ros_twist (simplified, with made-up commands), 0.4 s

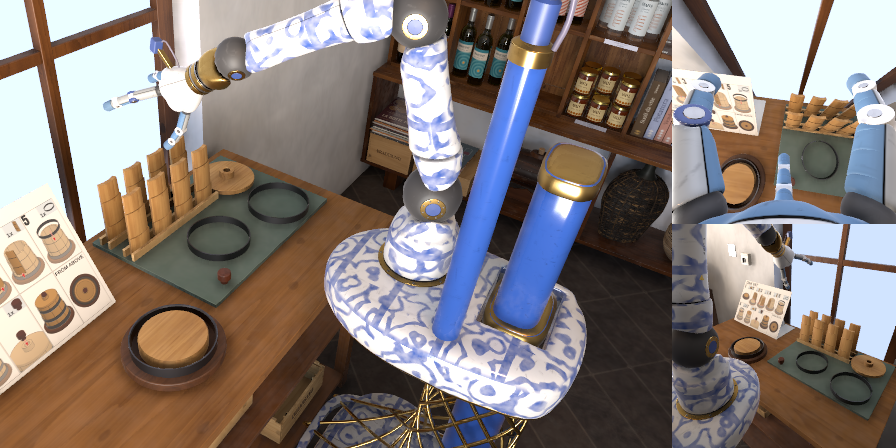R 627 144 439, 78 10 -61, -19 -90 -40, 142, tips 0 -82 147, 71 41 147, -71 41 147. Base. Camera -175 981 1049, 32 -73 -61, -88 -47 10

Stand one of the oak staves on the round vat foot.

twist: {linear: {x: 0.001, y: 0.000, z: -0.001}, angular: {x: 0.00, y: 0.00, z: 0.00}}
gripper: {position: 0.142}
thumb: {thumb_x: 0.000, thumb_y: 0.000, thumb_z: 0.000}
index: {index_x: 0.000, index_y: 0.000, index_z: 0.000}
middle: {middle_x: 0.000, middle_y: 0.000, middle_z: 0.000}
cmd_vel: {linear: {x: 0.146, y: 0.003}, angular: {z: -0.007}}
